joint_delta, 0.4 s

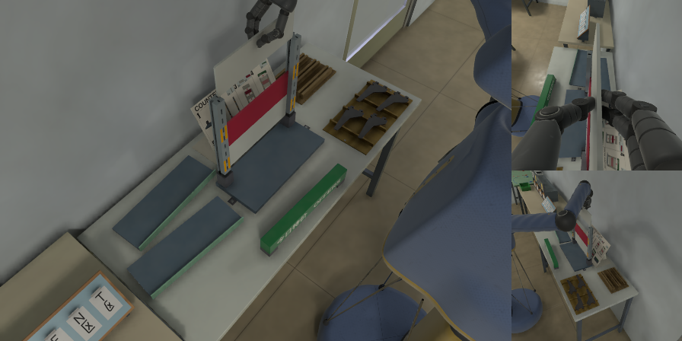R joints 112 46 -98 104 -55 29 162, 801 -85 559, 10 62 -78, 99 -3 10, 1, tips 0 -12 176, 15 12 178, -15 11 178. Torso joints 839. Base. Camera 88 741 1399, 38 -43 -81, -76 -65 -1

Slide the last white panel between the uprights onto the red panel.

R496499500500501497499499t500522488i500481492m500483492 B500500500
